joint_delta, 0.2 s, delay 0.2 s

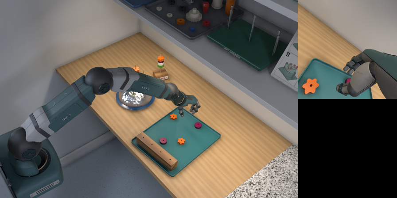R joints 4 56 73 13 4, 780 -38 70, 2 4 -100, 99 -13 2, 37, tips 15 21 124, 21 72 126, 4 73 125. Torso joints 676. Camera -37 -920 1316, 40 59 -70, 82 -57 -1

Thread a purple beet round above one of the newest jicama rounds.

R538584381535519500t500499500i500500500m500500500
